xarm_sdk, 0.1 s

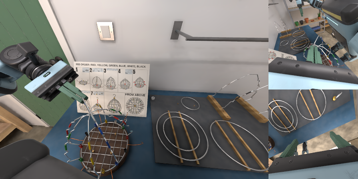R 383 -354 275, -1 0 -100, -1 -100 0, 110. L 339 227 280, -11 -93 -36, -92 23 -32, 1. Base. Head 18 40. Camera 213 26 466, 73 24 -64, 31 -95 0
right.set_servo_cartesian([383.0, -354.3, 275.2, -179.9, 0.4, -0.6])
right.set_gripper_position(850)
left.set_servo_cartesian([338.9, 227.4, 280.0, -138.8, -61.3, -141.8])
left.set_gripper_position(11)
base.move(0.0, 0.0, 0.0)
head.move(18.1, 40.1)

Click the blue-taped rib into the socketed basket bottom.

left.set_servo_cartesian([334.9, 224.9, 271.9, -138.8, -61.4, -141.8])
left.set_gripper_position(4)
base.move(0.0, -0.2, 0.0)
